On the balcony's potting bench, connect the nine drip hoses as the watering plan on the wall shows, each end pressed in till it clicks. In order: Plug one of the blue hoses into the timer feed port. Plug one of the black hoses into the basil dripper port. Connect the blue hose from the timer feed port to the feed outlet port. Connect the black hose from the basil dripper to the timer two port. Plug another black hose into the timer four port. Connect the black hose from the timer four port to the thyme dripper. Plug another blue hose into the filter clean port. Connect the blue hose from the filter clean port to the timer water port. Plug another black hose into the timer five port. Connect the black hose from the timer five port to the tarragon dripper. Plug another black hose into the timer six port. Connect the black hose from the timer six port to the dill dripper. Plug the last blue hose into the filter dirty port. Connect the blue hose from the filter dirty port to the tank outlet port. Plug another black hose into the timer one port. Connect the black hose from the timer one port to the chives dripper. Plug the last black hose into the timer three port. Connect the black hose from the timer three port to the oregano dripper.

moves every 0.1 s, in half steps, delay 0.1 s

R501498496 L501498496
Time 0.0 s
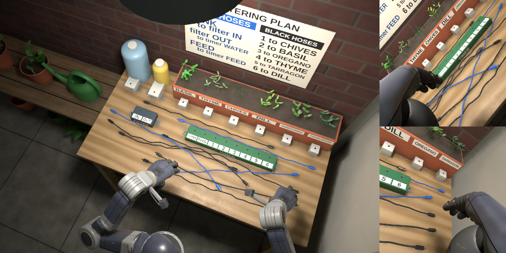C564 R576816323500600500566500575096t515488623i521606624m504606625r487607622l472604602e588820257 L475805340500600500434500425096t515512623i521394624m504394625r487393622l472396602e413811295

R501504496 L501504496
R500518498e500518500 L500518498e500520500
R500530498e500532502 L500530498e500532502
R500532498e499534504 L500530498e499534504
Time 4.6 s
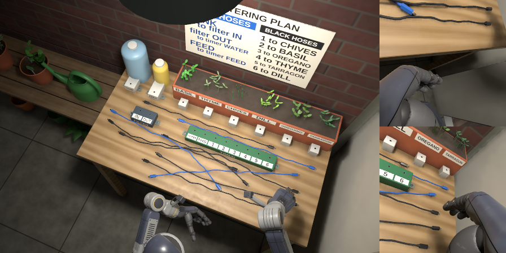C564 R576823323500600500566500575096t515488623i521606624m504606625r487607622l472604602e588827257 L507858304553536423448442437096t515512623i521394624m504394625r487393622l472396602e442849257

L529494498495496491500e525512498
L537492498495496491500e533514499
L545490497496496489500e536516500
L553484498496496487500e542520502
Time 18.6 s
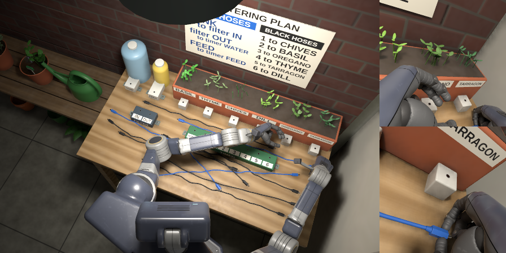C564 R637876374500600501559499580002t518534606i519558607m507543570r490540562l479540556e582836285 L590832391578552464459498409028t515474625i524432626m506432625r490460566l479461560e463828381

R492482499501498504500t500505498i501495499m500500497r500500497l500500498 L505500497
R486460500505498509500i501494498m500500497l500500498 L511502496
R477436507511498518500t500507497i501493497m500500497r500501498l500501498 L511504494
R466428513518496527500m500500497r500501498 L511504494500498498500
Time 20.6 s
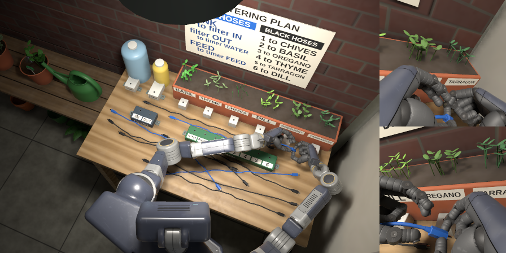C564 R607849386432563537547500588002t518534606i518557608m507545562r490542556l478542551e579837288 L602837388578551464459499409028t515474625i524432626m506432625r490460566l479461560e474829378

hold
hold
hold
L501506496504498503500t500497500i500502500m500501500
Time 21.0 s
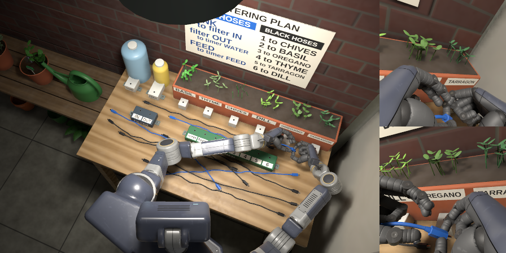C564 R607849386432563537547500588002t518534606i518557608m507545562r490542556l478542551e579837288 L602837387578551464459499409028t515474625i524432626m506432625r490460566l479461560e474829377

L503512494507496505500t501493498i500504499m500503499r500500499l500500499
L505514493507496505500t500498500i500502500m500501500r500499500
L505514493507496505500t500494499i500503499m500503499r500500499e512496498
L505512493509496505500t500501500i500501500m500502500r500500501l501500500
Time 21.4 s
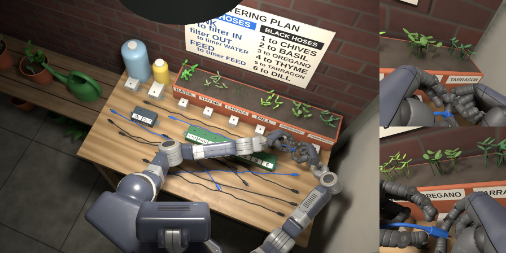C564 R607849386432563537547500588002t518534606i518557608m507545562r490542556l478542551e579837288 L603840386577556469462502408021t515470624i524435625m506434625r490460565l478461559e476829376

L503510494509496505500t500498500i500502500
L501508496t500503501i500499501
Li500499500
hold
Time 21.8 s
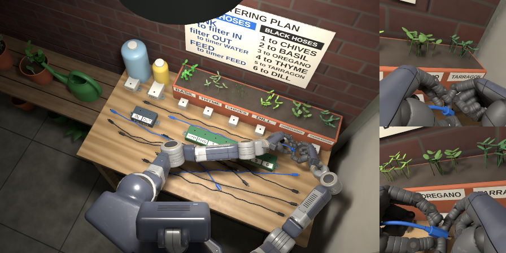C564 R607849386432563537547500588002t518534606i518557608m507545562r490542556l478542551e579837289 L604842386576559473463505407020t515471625i524436625m506435625r490460566l479461559e478829376

hold
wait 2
L496500499
hold
hold
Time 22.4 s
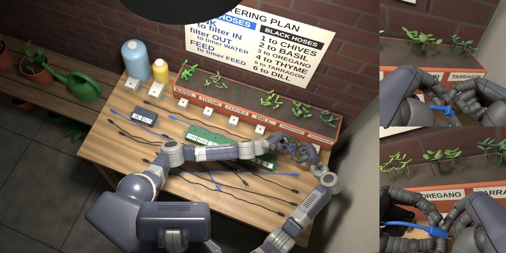C564 R607849386432563537547500588002t518534606i518557608m507545562r490542556l478542551e579837289 L604842386576559473463505407021t515471625i524435625m506435625r490460566l479461559e478829376

L498498498
hold
Lt500495499i500503500m500503500
Lt500494499i500504500m500504500
Lt500494500i500504500m500504500
Li500504500m500504500
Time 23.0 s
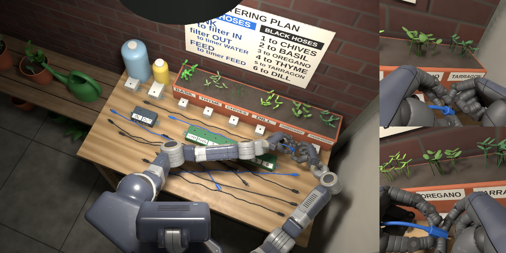C564 R607849386432563537547500588002t518534606i518557608m507545562r490542556l478542551e579837288 L604842386576559473463505407013t515467624i524438625m506438625r490460566l479461559e478830375

Lt500497500i500504500m500504500
Lt500499499i500501500m501500500
Lt500493498i500502499m500502499r500500499l500500499
Lt501487496i499505498m500505498r500500497l500500497
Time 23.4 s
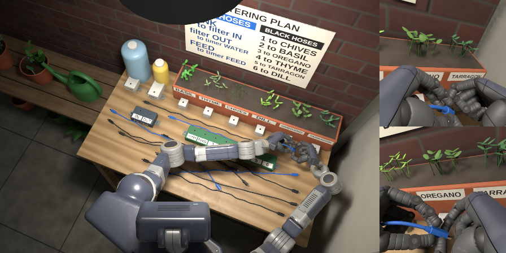C564 R607849386432563537547500588002t518534606i518557608m507545562r490542556l478542551e579837289 L604842386576559473463505407009t515465624i524441625m506441625r490460566l479461559e478830375

Rt500507498i501493496r500501499 Lt501484495i499507498m499507497
Lr500500497
Li499507498m500508496r500500497l501499498
Lt502486495m500509496l501499498
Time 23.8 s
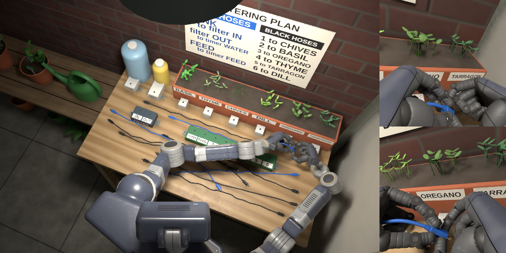C564 R607849386432563537547500588002t518535606i518557608m507545562r490543556l478542551e579837289 L604842386576559473463505407004t515461624i524443625m506441625r490460563l479461556e478830375

Lr500500497l501499498
Lr500500497l500500498
hold
Lt502485495m499508497r500499497l500500498
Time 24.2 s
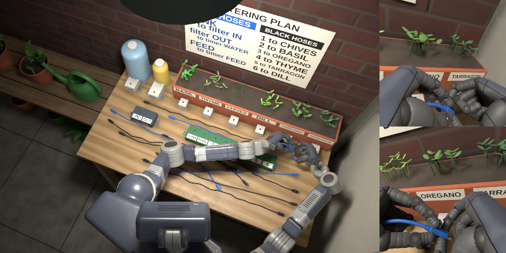C564 R607849386432563537547500588002t518535607i518557608m507545562r490543556l478542551e579837288 L604842386576559473463505407004t515461624i524444625m506441625r490460559l479460553e478830375

hold
hold
Lt502485494m500509496r499499499l500499499
Rt500505498i501494497
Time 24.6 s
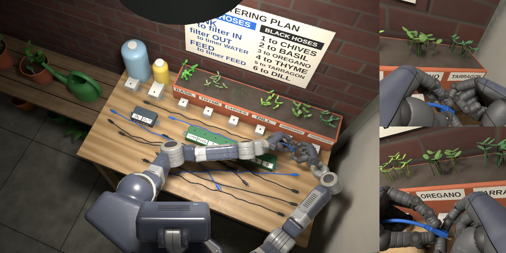C564 R607849386432563537547500588001t518535607i518557608m507545562r490543556l478542551e579837289 L604842386576559473463505407003t515461624i524444625m505441625r490459557l479459552e478830375

Rt500502499i500498499
Rt500499500i500501500
Rt500498500i500502500 Li498507497r500499499l500499499
Rt500496501i500503500
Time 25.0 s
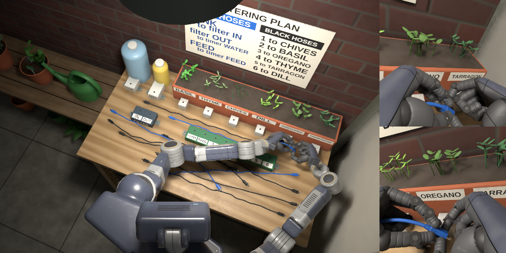C564 R607849386432563537547500588003t518534607i518558608m507545562r490543556l478542551e579837289 L604842386576559473463505407003t515460623i524444625m506441625r490459557l478459551e477830375

Rt500496500i500504500
Rt499489501i498512500m500499505r500498504l500499502
Rt498488499i498515499m500498507r500499504l501498505
Rm500499508r500498507l500499504
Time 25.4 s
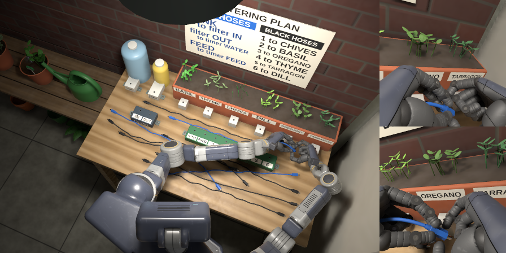C564 R607849386432563537547500588016t518525607i517567608m507544565r490541558l478541552e579837289 L604842386576559473463505407003t515460623i524444625m506441625r490458556l478458551e478830375

Ri499505500m500500506
Rm500500505r500500504l500500502
Rr500500502
Rr500500502
Rr500500502l500500502
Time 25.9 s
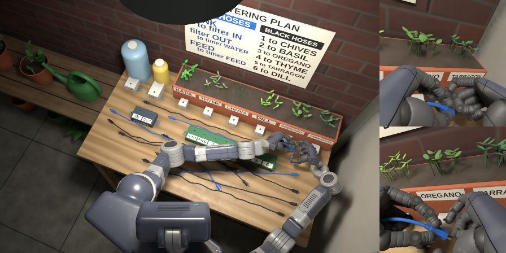C564 R607849386432563537547500588026t516519606i516575608m507543574r490540565l478540557e579837288 L604842386576559473463505407003t515460623i524444625m506441625r490458556l478458551e478830375

R498498498
R505494495r500500501 L498496500
R514490490l501500501 L496494499
R521488485 L494492497500500502500
R519486481l501499501 L487486494501500504500
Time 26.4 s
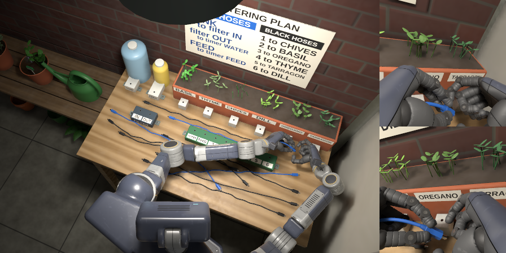C564 R610847384432563537547500588026t516519606i516575608m507543574r490540566l479540559e581836288 L603842386576559473463504407003t515460623i524444625m506441625r490458556l478458551e477829376

R504486476504498499500 L468470487501498508500
R482488475509496497500 L447452478500494512500
R465494478511498496500 L429438473502492516500e485478522
R458498485511498496500 L422432470503492521500e488466528
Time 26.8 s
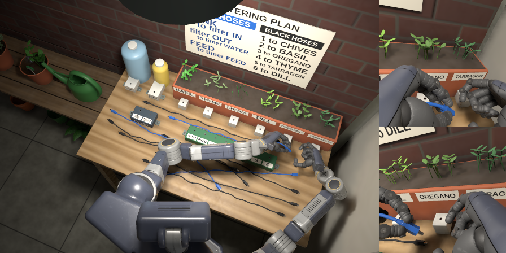C564 R609845380432562538546495589026t516519606i516575608m507543574r490540566l479539560e580838286 L595834383572565475466502406003t515460623i524444625m506441625r490458556l478458551e475828377

R453500487509498497500 L417432473503494523500e492462529
R453500489508496499500 L412436480500492524500e494458527
R455502489508496499500 L408444490502492527500e492456527
R455500487509498497500 L405450502502492527500e488454526
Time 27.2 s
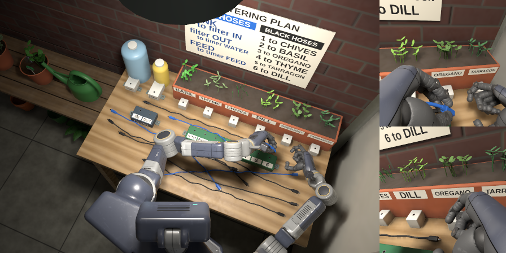C564 R599845378432561541544488589026t516519606i516575608m507544574r490540566l479539560e573845282 L576820378562576481472499404003t515460623i524444625m506441625r490458556l478458551e472821383

R455500487509498497500 L401460513502490529500e480458527
R455500487510496498500 L399468525502490529500e472462524
R455502487510496498500 L402478536502490529500e464468521
R455500487509498497500 L403484542502492529500e450458525
